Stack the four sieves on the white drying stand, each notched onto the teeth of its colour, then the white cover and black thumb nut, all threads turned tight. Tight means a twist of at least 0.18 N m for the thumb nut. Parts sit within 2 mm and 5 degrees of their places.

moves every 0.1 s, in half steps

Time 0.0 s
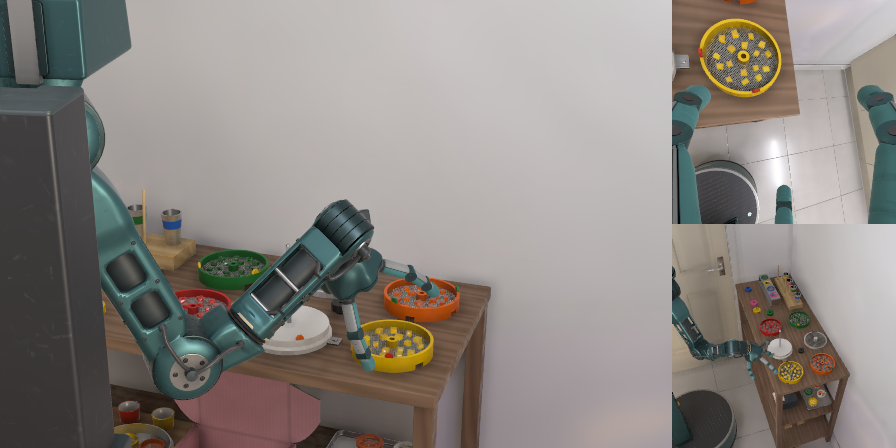C521 R520672598544583534561500421148t500416653i573542653m427542653e453660544

hold
R509502488498502501500t500506500i495497500m505497500
R523504471497508502500t500512500i490494500m510494500
R540506451495516504500i490494500m510494500
R556508433494522505500t500509500i491495500m509495500
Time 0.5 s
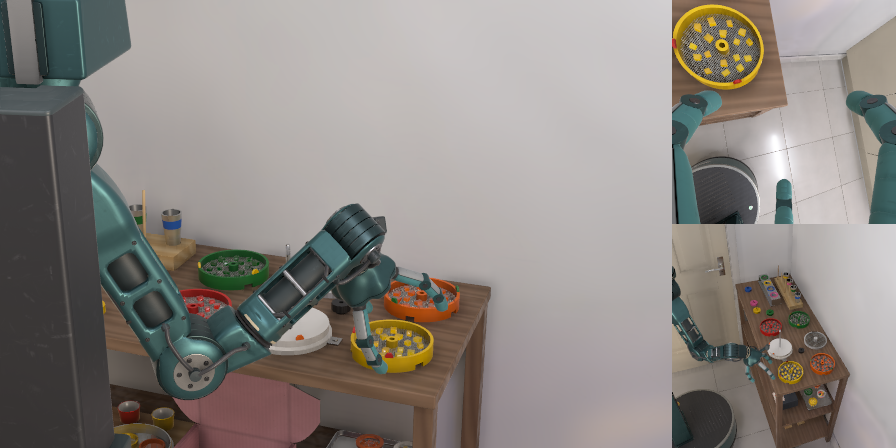C521 R526673591545584529554500416128t500427653i563536653m437536653e455659543

R565510421492526506500t500506500i491495500m509495500
R568512418491530507500t500505500i491495500m509495500
R567512417489532509500t500505500i491495500m509495500
R568510418489534509500t500507500i491495500m509495500
R568510418491534507500t500508500i491495500m509495500
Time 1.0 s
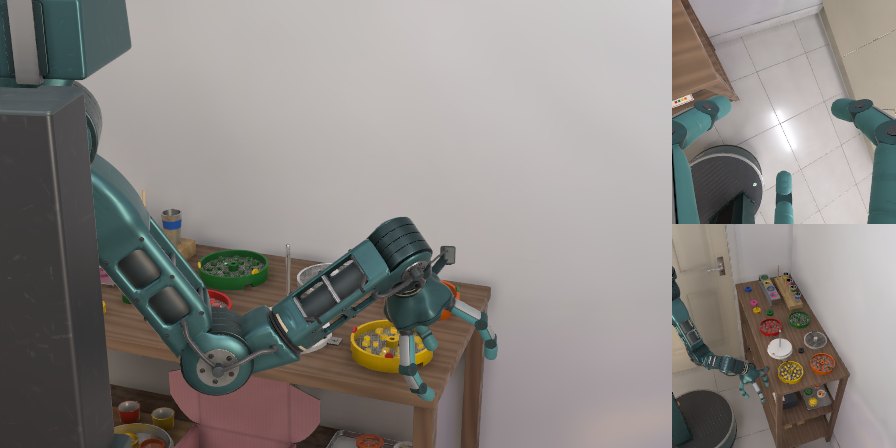C521 R544676568543590509529495404103t500437653i550529653m450529653e465655539

R568510418491534507500t500508500i490494500m510494500
R565510418491530507500t500508500i490494500m510494500
R565510421491526507500t500508500i490494500m510494500
R555510434494522505500t500508500i490494500m510494500
R540506451494516502500t500508500i489494500m511494500
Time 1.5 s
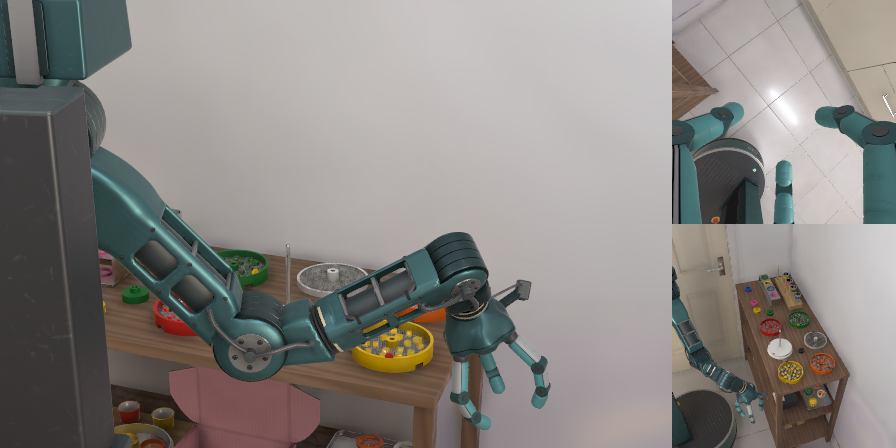C521 R560679548537592492505490401072t500449653i536521653m464521653e477647534

R523502471t500511500i489494500m511494500
R509500488t500512500i489494500m511494500
R502500499500502500500t500512500i489493500m511493500
R498500501t500513499i489494499m511494499
Rt500513499i494497499m506497499
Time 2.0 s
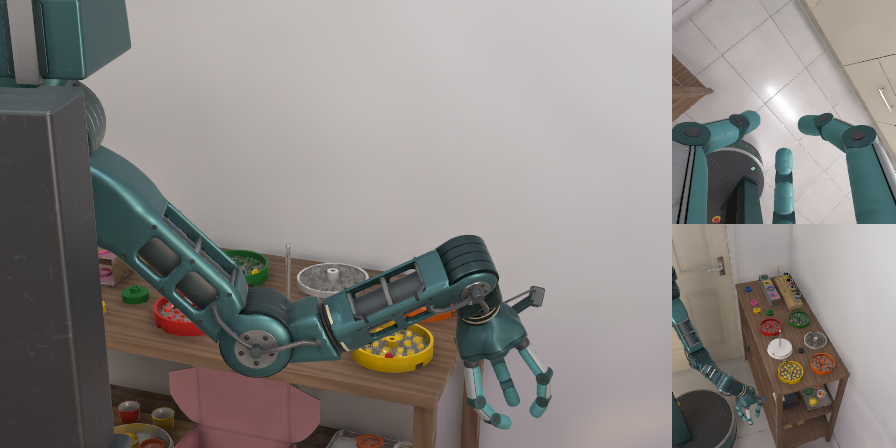C521 R563679545537592490503488401036t500467653i520512653m480512653e479645533

Rt500513500i496498500m504498500
Rt500509500i499499500m501500500
Rt500505498i489494496m511494496
Rt500502500i499499500m501499500
Rt500503499i496498498m504498498 B502500504
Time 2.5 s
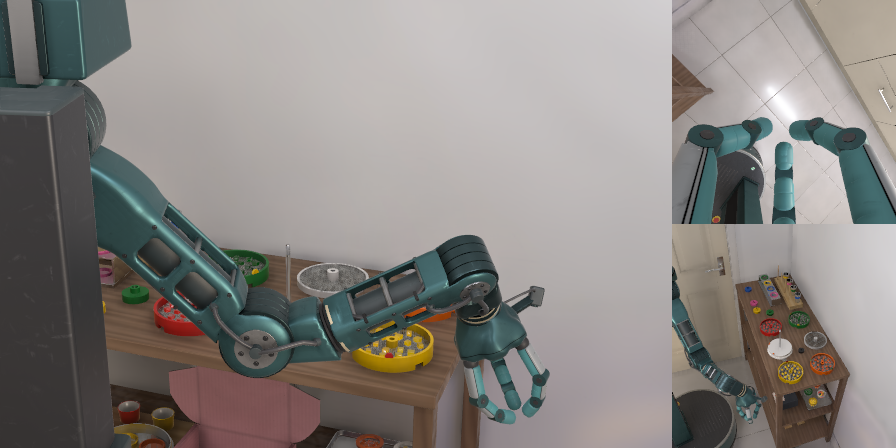C521 R562679545537592490503488401019t500478652i514508651m486508651e479645533

Rt500510497i491495495m509495495 B508500513
Rt500500501i502501501m498501501 B517500526
R499500508t500502499i497498499m503498499 B525501539
Rt500496503i508504504m492504504 B532502552
Rt500498501 B539502561
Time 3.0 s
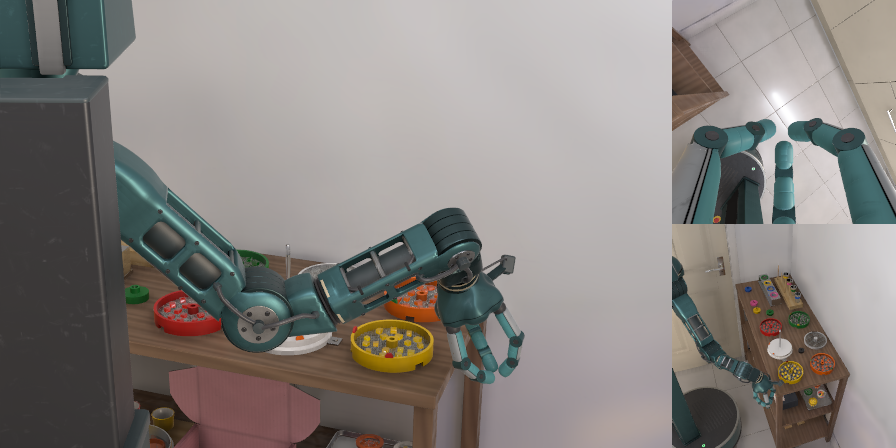C521 R559679571538592495514489402014t500482651i512507650m488507650e477645549

R498500504 B544503566
R498500501500498500500 B547503572
B548503576
R497498500 B549504576
B548504577
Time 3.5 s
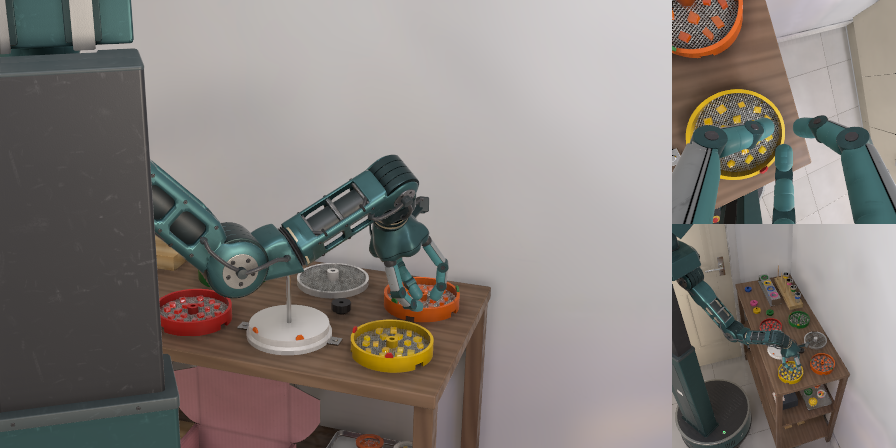C521 R534679637538592506543488411023t500480652i517510653m483510653e465645588

B546503571
B542503563
B537502557
B530502547
B523501535
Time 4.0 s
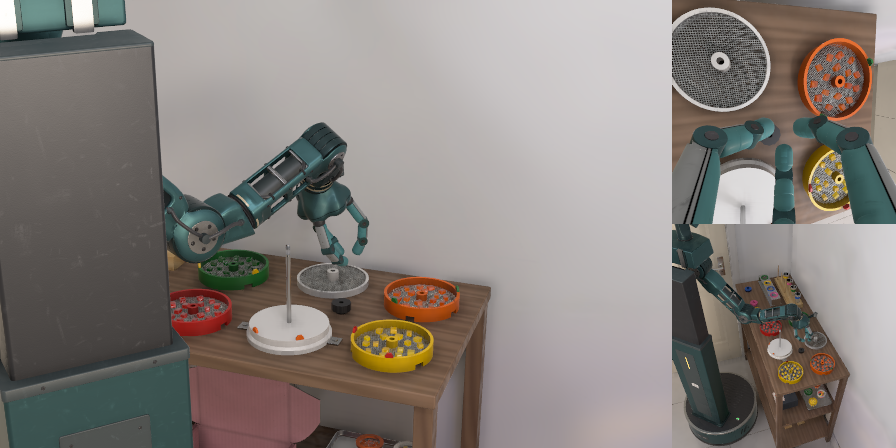C521 R505679679536592514561488422023t500480652i517510653m483510653e447645618

R503498495 B515501522
B506501510
R506500495
hold
hold
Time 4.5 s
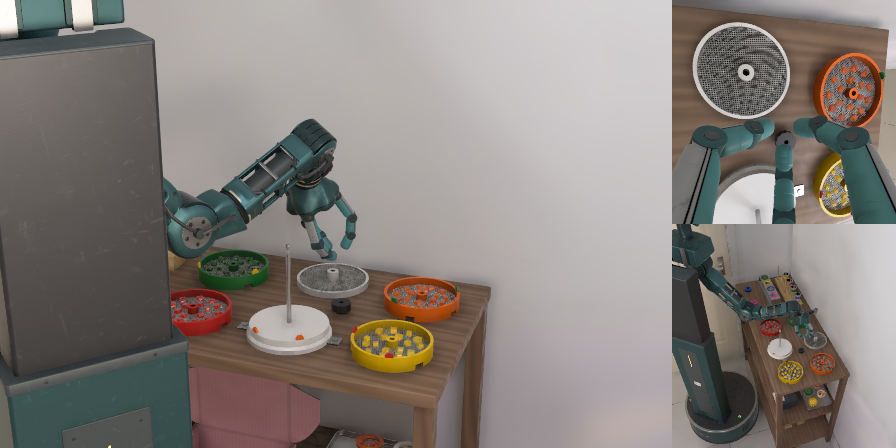C521 R502679683535592515563489423023t500480652i517510653m483510653e443645623

R498500501500502500500
R497500502
hold
hold
hold
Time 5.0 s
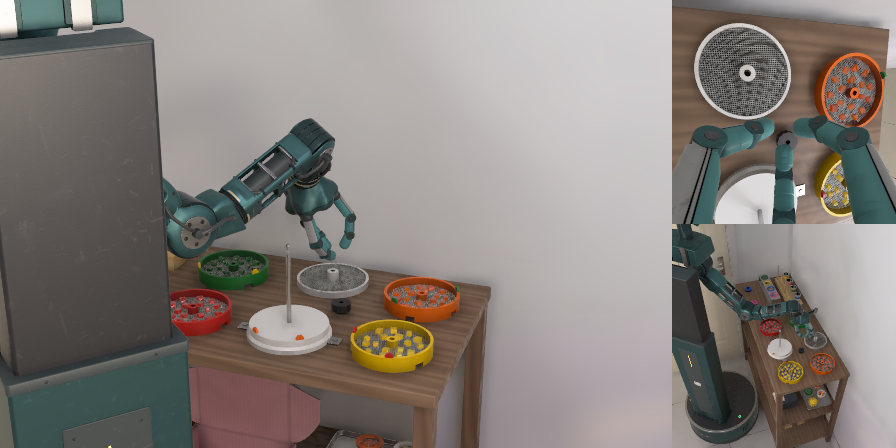C521 R501679683535592515563488423023t500480652i517510653m483510653e443645623

R515508496498504501500
R532518492497508500500
R553528489494514499500
R566536486493518501500
R570538486493520501500
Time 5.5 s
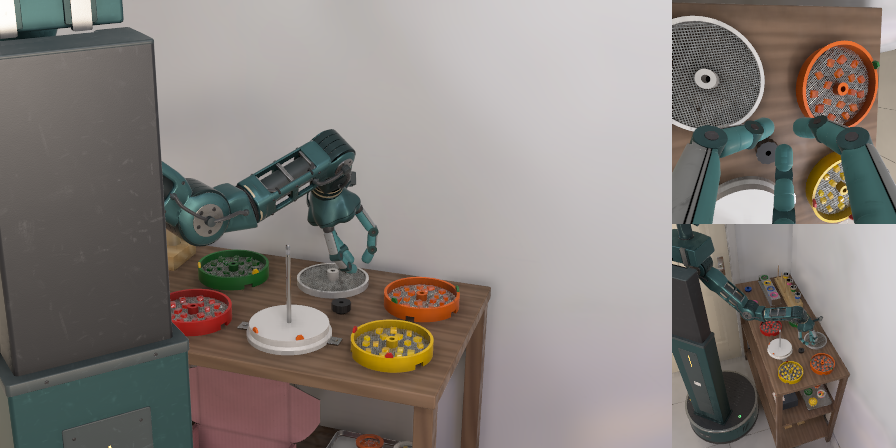C521 R513686680536593506554485417023t500480652i517510653m483510653e448640624

R566536486493520498500
R551528490494514499500
R535518493497508500500
R519508495499504498500
hold
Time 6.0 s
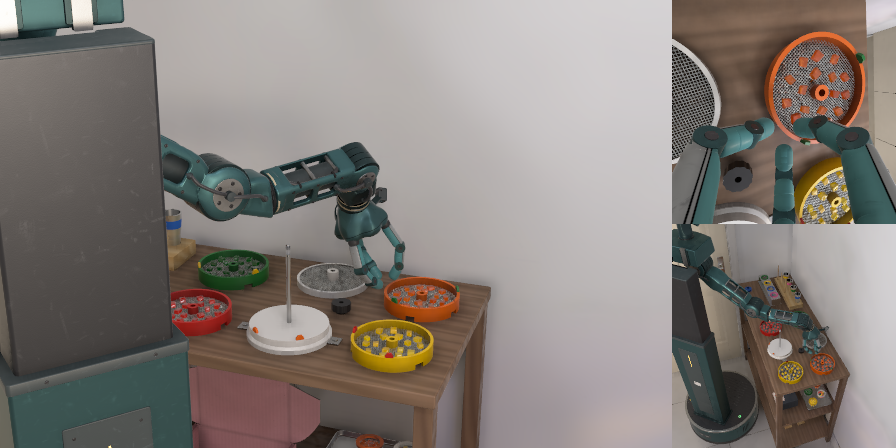C521 R524692678536593499546482413023t500480652i517510653m483510653e456631626

hold
hold
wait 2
R498514501
R498528501
R500536500
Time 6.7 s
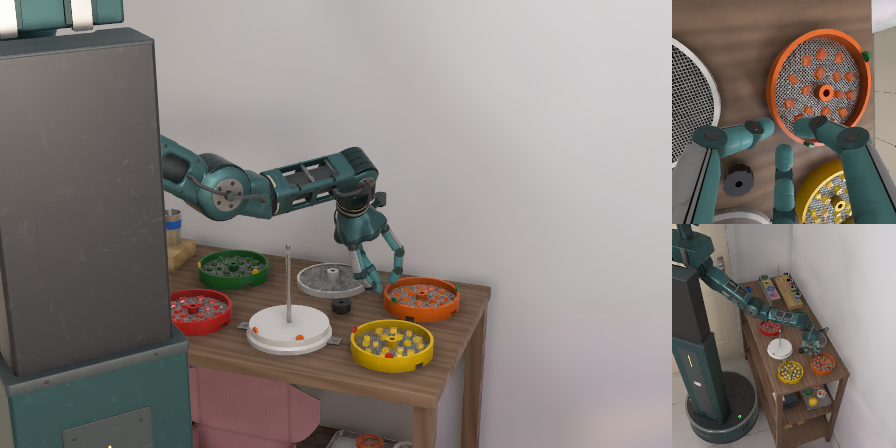C521 R523694678536593499546482413023t500480652i517510653m483510653e456631627

R500534500
R500528500
R500520500
R500510500
hold
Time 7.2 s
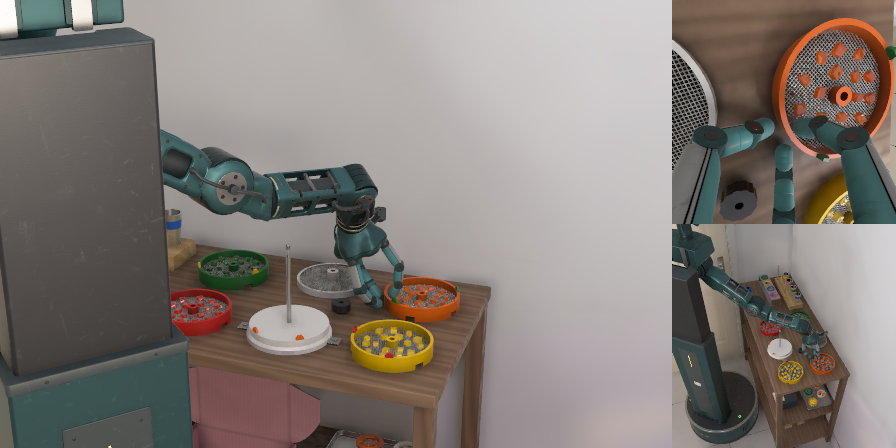C521 R523701678537593499546482413023t500480652i517510653m483510653e457628627

hold
Rt500503500i497498500m503498500
Rt500505500i495497500m505497500
hold
Rt500505500i495497500m505497500
Rt500505500i495497500m505497500
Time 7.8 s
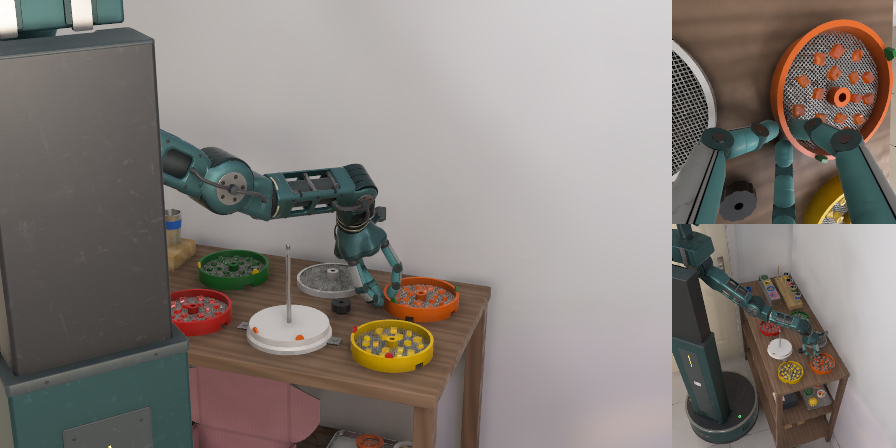C521 R524701678537593500546482413011t500486652i513507653m488507653e457628627

Rt500505500i495497499m505497499
Rt500505500i499499499m505497500
Rt500505500m501499499
Rt500501500i496498498m502499499
Rt500504497i488493494m508496495
Rt500508494i482490490m514492491
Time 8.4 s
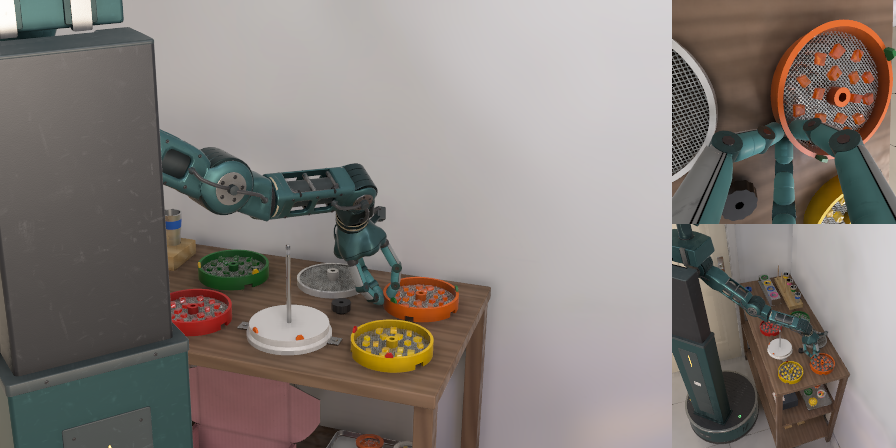C521 R523701678537593500546482413005t500491652i512507653m491505653e457629627

Rt500511493i479488488m517491489
Rt500509495m517491489
Ri481489488m515492490
Rm515492490
Rm515493491
Rm515493491
Rm515493491
R500496500m515493491e500492500
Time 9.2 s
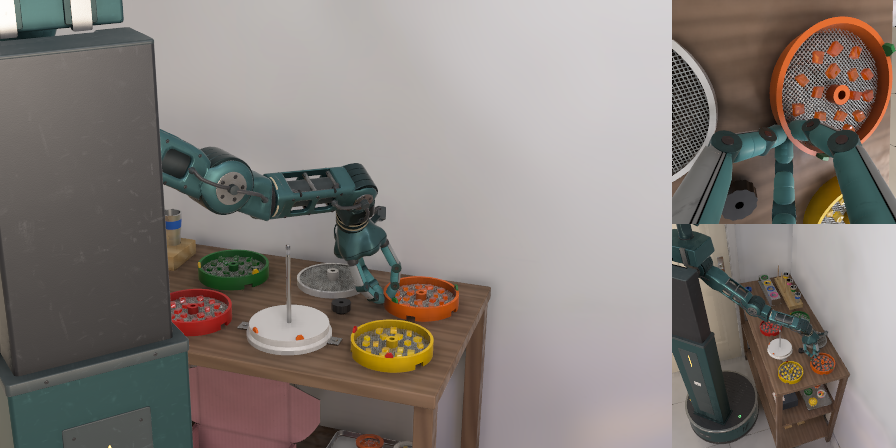C521 R523701678537593500546482413002t500494650i512507653m493504652e457628627

R500482500m515493491e500480500
R500464500i481488488m515491490e499468498
R500450500e498462497
R499444498e496462498
R500446500e499460498
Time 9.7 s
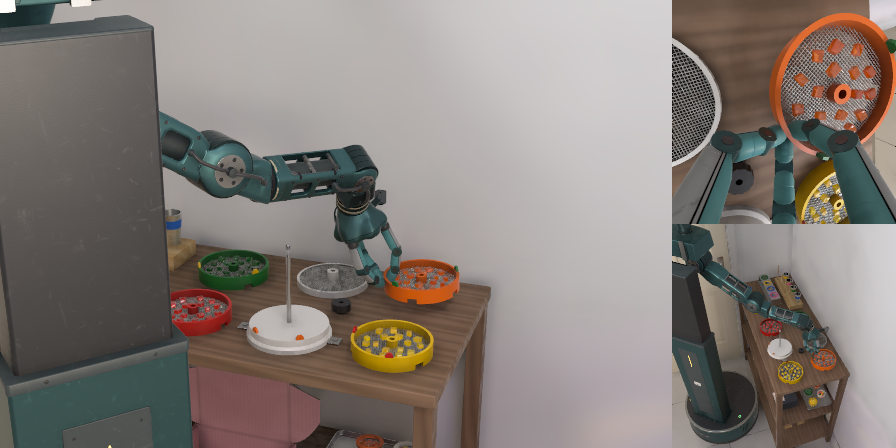C521 R523691678536593500546482413001t500494650i511507653m493504652e457621627

R500454500e499460498
R500458500e500458500
R500458500e500458500
R500460500e500456500
R500458500e500458500
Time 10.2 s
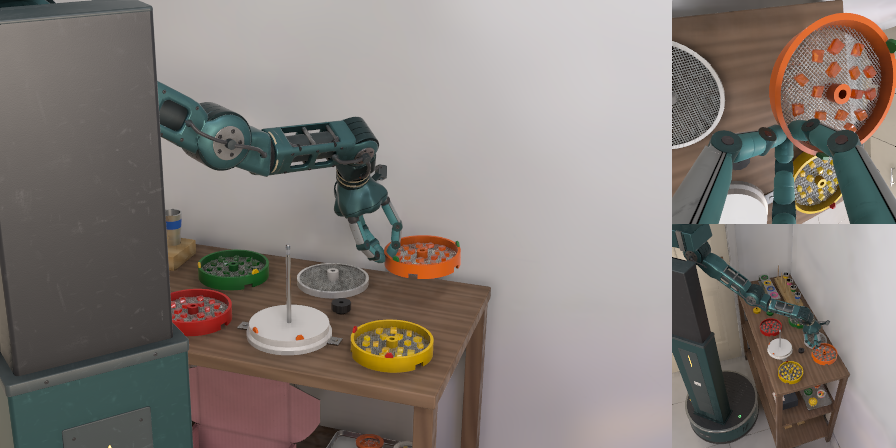C521 R523681678536593500546482413001t500494650i511507653m493504652e457609627

R500458500e500458500
R500460500e500458500
R500468500e503454500
R500482500e504466502
hold
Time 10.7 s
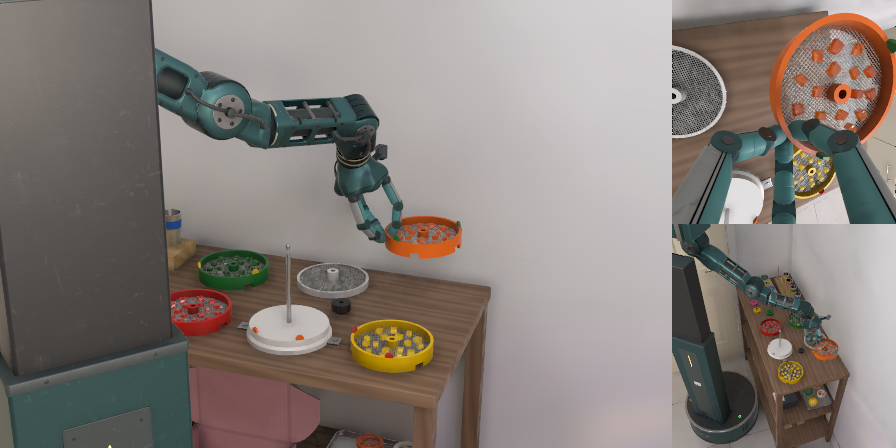C521 R524671678537593500546482413001t500494650i511506653m493504652e457598627

hold
hold
hold
R497498500
R482490494500504500500
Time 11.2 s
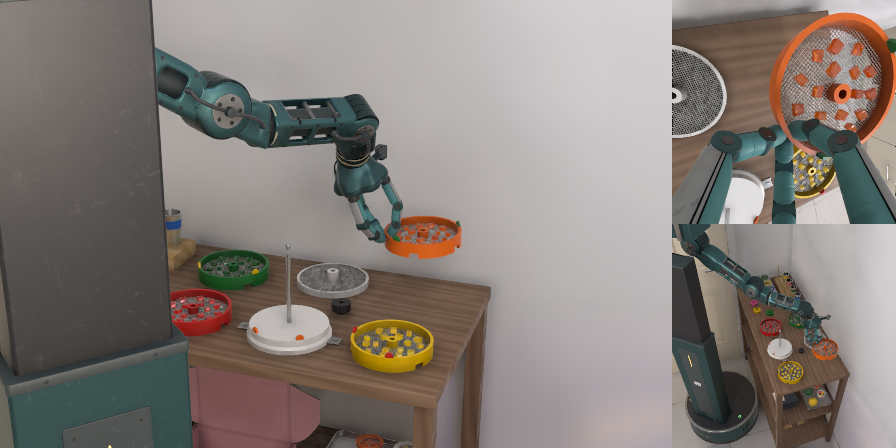C521 R523671678536593499545482413001t500494650i511506653m493504652e457598627

R463480488500510500500
R442470482500516500500
R429462477500520500500
R421456473500524500500
R418454473500528500500
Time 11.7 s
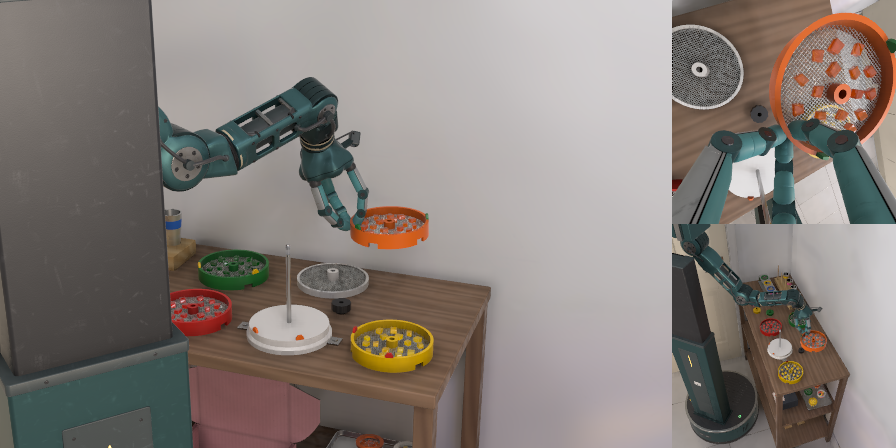C521 R506662672535593494530482406001t500494650i511506653m493504652e441617620

R415456473500530500500
R412458472500532500500
R409464472500534500500
R408474471498532501500
R408488471500530503500
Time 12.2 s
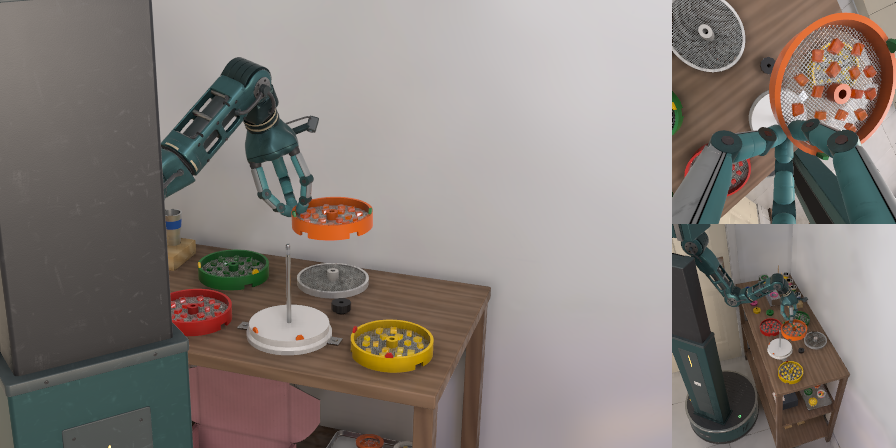C521 R484654665532594485505483402001t500494650i511506653m493504652e425627615

R414502471501528502500
R431510478500522500500
R450510486498514501500
R473504491
hold
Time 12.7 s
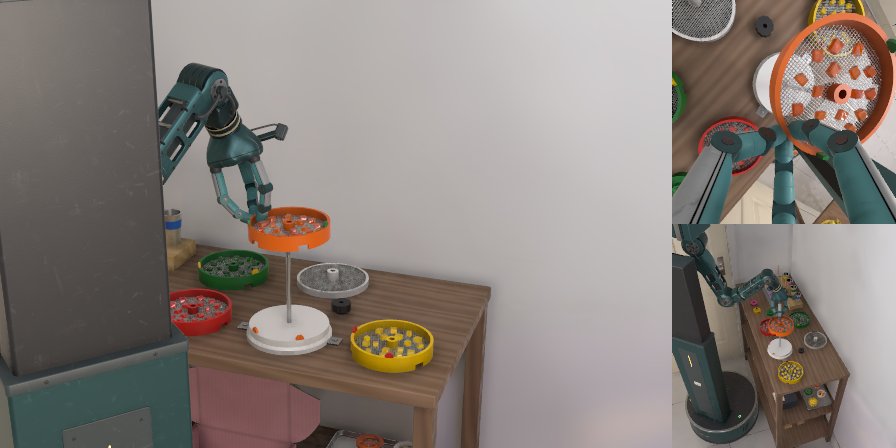C521 R467655659528594481489483402001t500494650i511506653m493504652e415632609

R500500500
hold
R500500500
R498506497500500503500
R498516494502500506500
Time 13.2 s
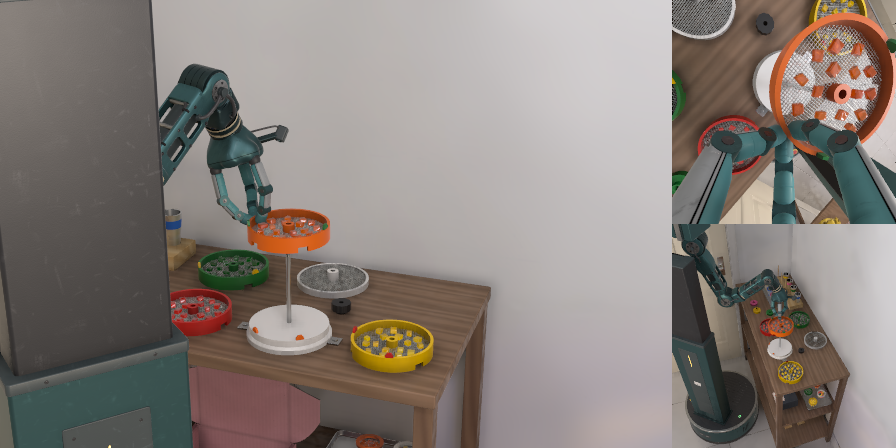C521 R467656659526595481489483402001t500494650i511506653m493504652e415632609

R499520496503500508500
R500518497502500506500
R502524499502502503500
R501536502
R501546502500502500500
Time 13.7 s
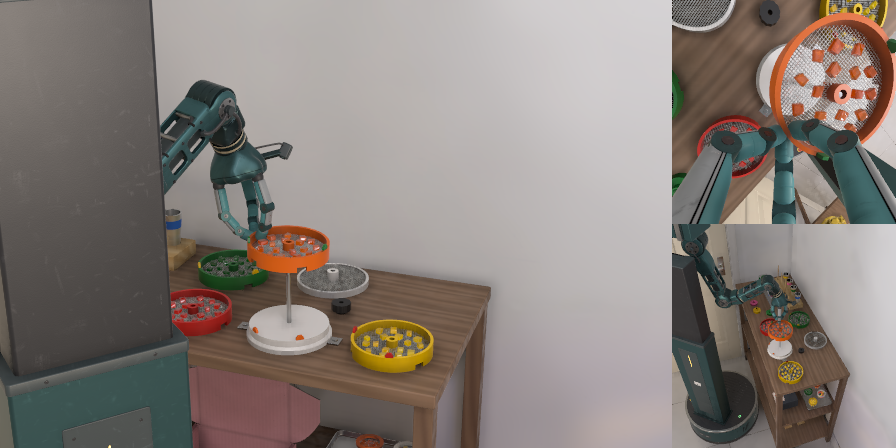C521 R467664659522596482489485402001t500494650i511506653m493504652e414633606

R500550500500502500500
R500552500502502499500
R501552502502504499500
R501552502
R500552503499502498500
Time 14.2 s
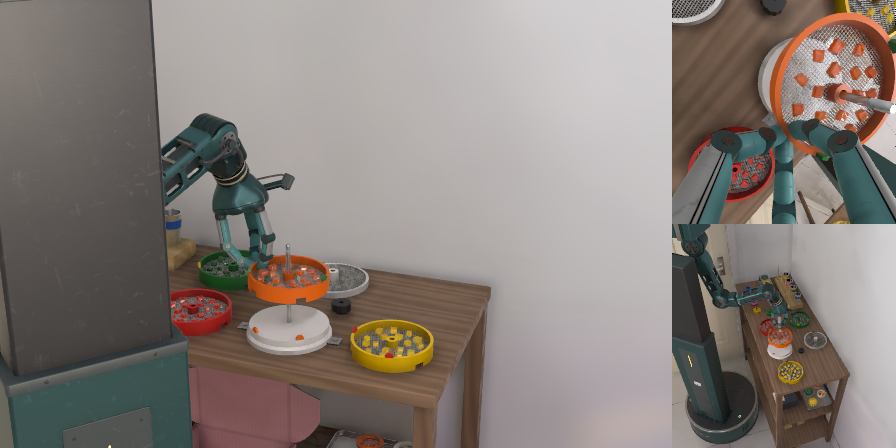C521 R468676659522596482486485402001t500494650i511506653m493504652e411634603

R500552503499502498500
R501552502500502500500
R501548502499502498500
R500544500499502496500
R498534501499502496500
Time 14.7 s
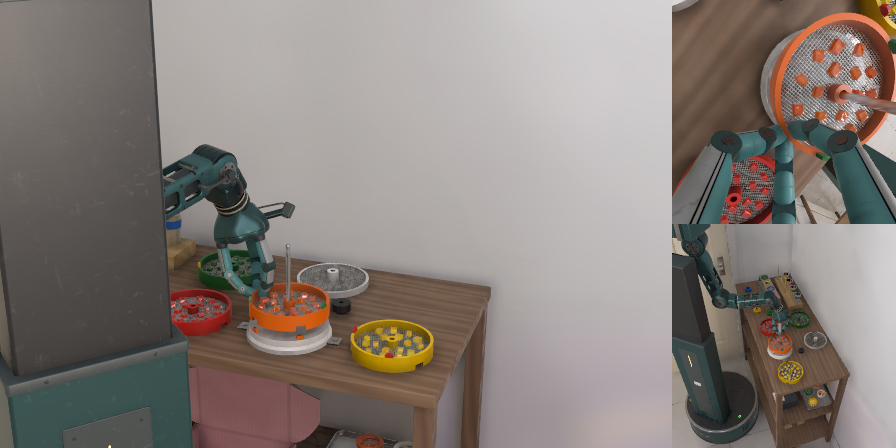C521 R468691659523595480483484403001t500494650i511506653m493504652e410634603

R498524501
R500516500499500498500t500507496i483489489m513492491
R500514500t500505498i486491492m510494494
R500510500499500498500
hold
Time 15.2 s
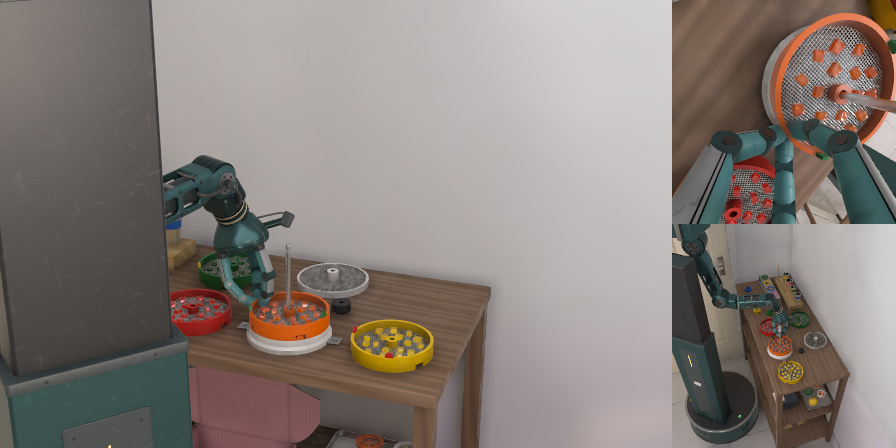C521 R468694660524595479483483403001t500493651i511506653m493504652e410634603

Rt500506496i484490490m512493492
Rt500507495i483489489m513492491
Rt500507496i484490490m512493492
Rt500503499i493496497m505497497
Rt500500501i501500500m499500500
Rt500499500m499501500
Rt500498500i502501500m498501500
Rt500497500i502501500m498501500
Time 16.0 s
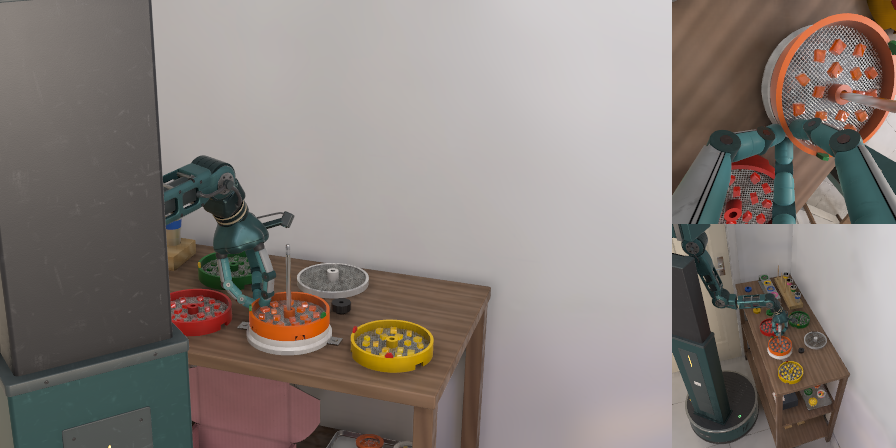C521 R468695660524595479483483403006t500492651i513508654m491505652e410634603

Rt500495501i504502500m496502500
Rt500492501i505503499m494504500
Rt500493501
Rt500495501
R500500500m498501501
Rt500498500i502501500
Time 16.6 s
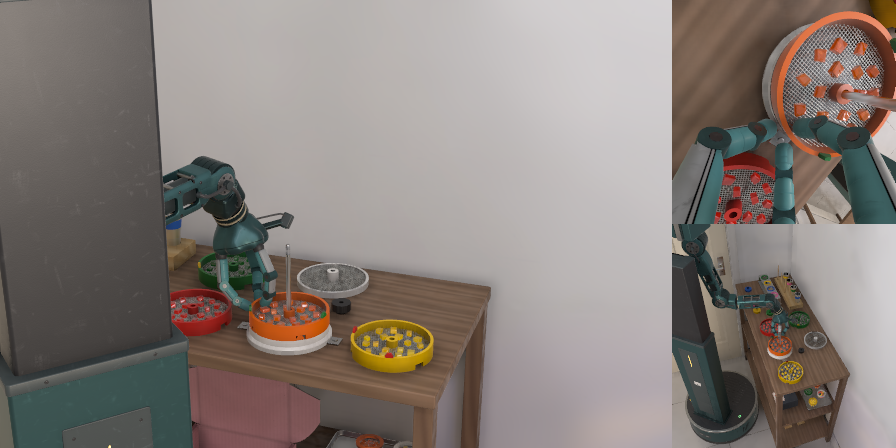C521 R468695660524595479483483403020t500482652i517510652m485509653e410634603

Rt500499500
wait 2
R500476500503500500500
R497452505506500501500i501501501
R481448528515504503500i499499501
R465458553528508506500
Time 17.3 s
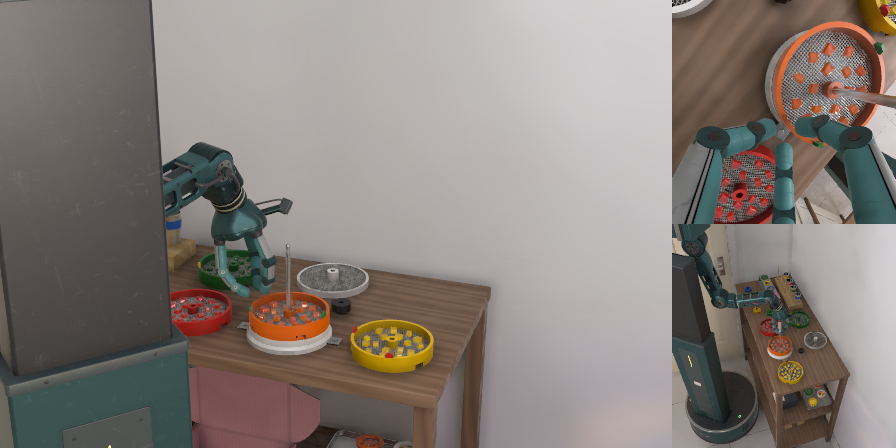C521 R466687662523596484482488402021t500482652i518511652m485509653e409634602

R458478566535510508500i498499500
R456500567536510507500
R457514565536510507500
R458520563537510509500
R458522563537510509500
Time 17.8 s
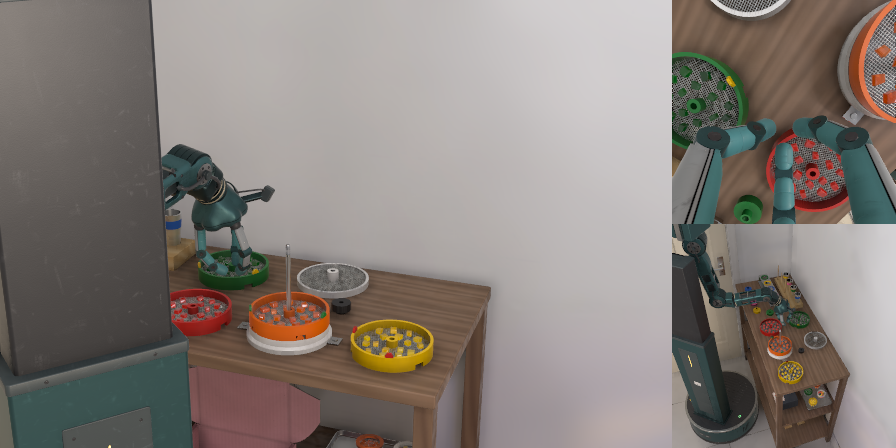C521 R455687680516598514473518406020t500482652i517510653m485509653e406635600

R457524562533508507500
R461520554527506505500
R471514541520504502500
R485508522511502501500
R496502508
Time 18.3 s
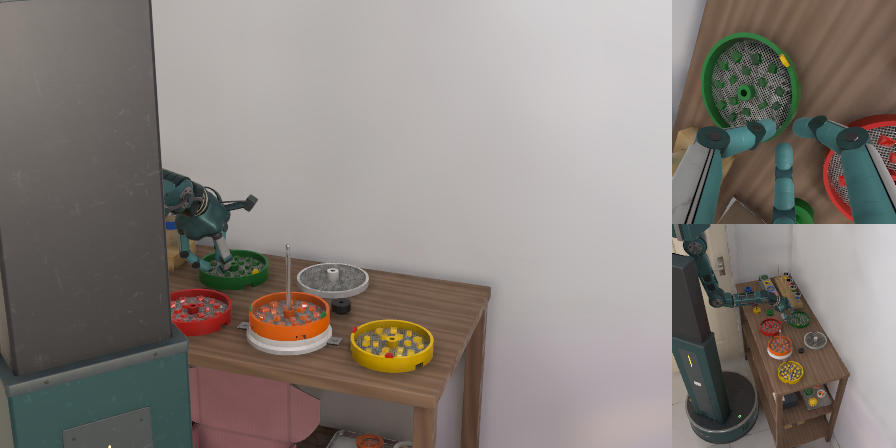C521 R446692693513593534467536413020t500482652i517510653m485509653e404635599

hold
hold
hold
hold
R500514500t500498500i501500500m498501500
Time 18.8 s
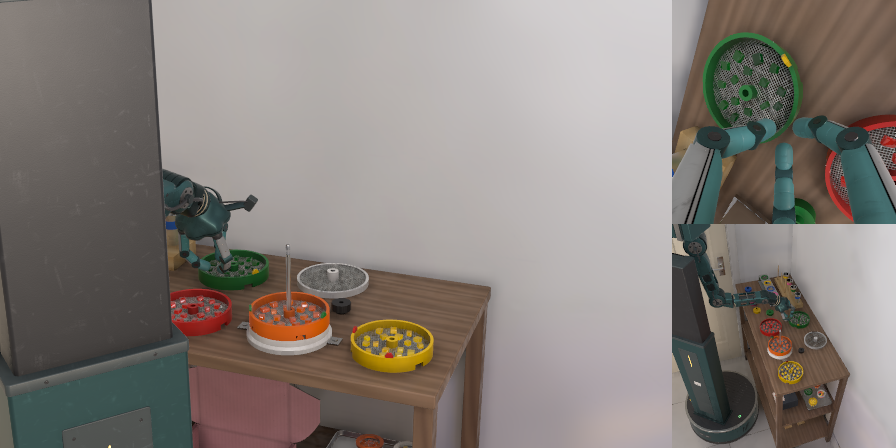C521 R446692693513593534467537413020t500482652i517510653m485509653e404635600

R500530500
R499536498
R499534498
R500528500
R500522500
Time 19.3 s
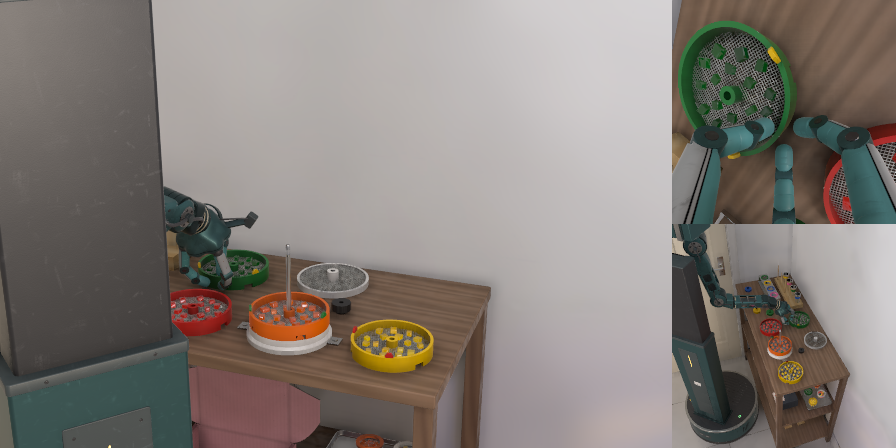C521 R446700693513593534467536413023t500480652i517510653m483510653e405635601

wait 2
R500500500
hold
Rt500503500i497498500m503498500
Rt500505500i495497500m505497500
hold
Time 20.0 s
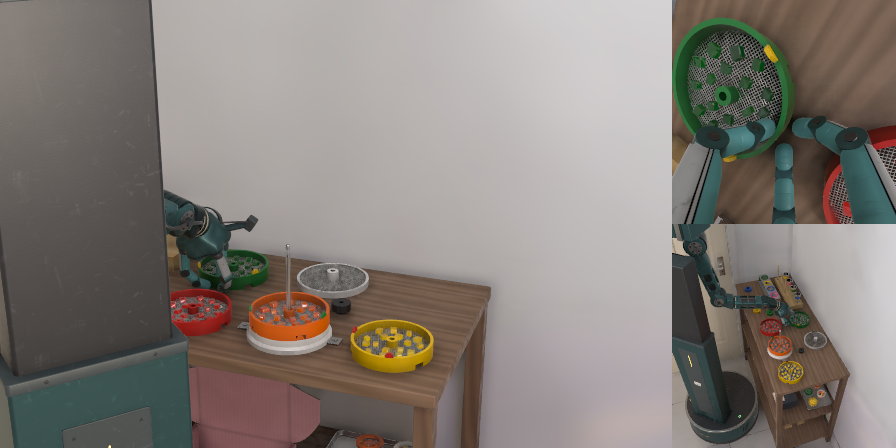C521 R446701693513593534467537413019t500482652i515509653m485509653e405635601

Rt500505500i495497500m505497500
Rt500505500i495497500m505497500
Rt500505500i495497500m505497500
Rt500501500i499499500m506497500
Rt500504498i495497497m505497497
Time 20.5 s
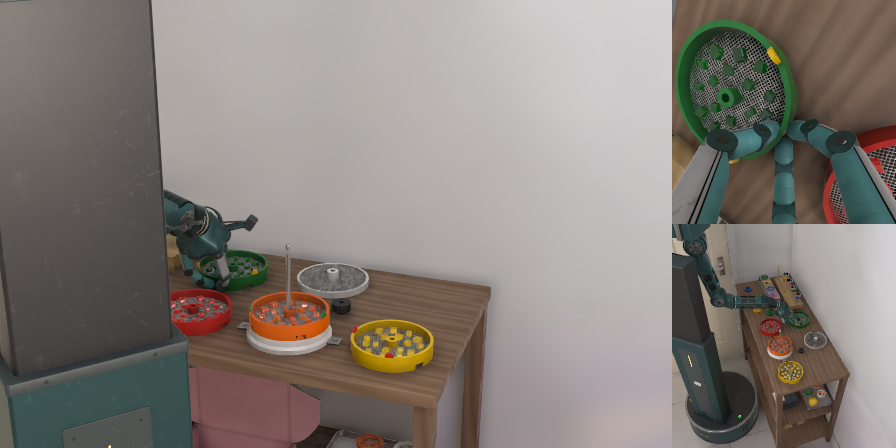C521 R446701693513593534467537413008t500486653i510506654m490506654e405635601

Rt500509495i490494493m510494493
Rt500514493i486492491m514492490
Ri488493493m512493492
Ri490494494m510494494
Ri491494495m512493493
